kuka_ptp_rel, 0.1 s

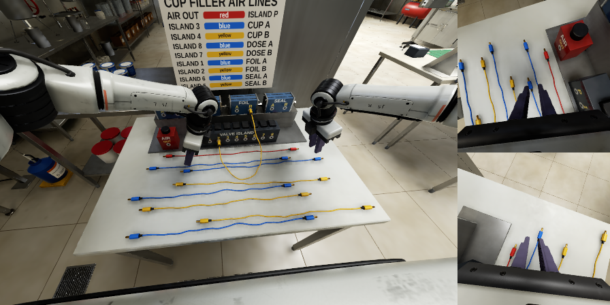R joints 95 50 -111 88 -105 82 -61, 525 -393 912, 8 -34 -94, -98 -22 0, 24. L joints 100 7 -119 77 -84 83 -32, 511 110 911, 5 33 -94, 99 -15 0, 24. Torso joints 404. Base. Head -5 50. Camera 147 -7 1368, 64 -6 -77, -9 -100 0

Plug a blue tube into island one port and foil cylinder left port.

R: PTP_REL {A1 1.09, A2 0.40, A3 -1.69, A4 -0.05, A5 0.94, A6 -0.32, A7 1.53}
L: PTP_REL {A1 0.06, A2 0.57, A3 -0.01, A4 0.28, A5 0.52, A6 0.22, A7 1.93}
SET_torso({t1 -2.8})
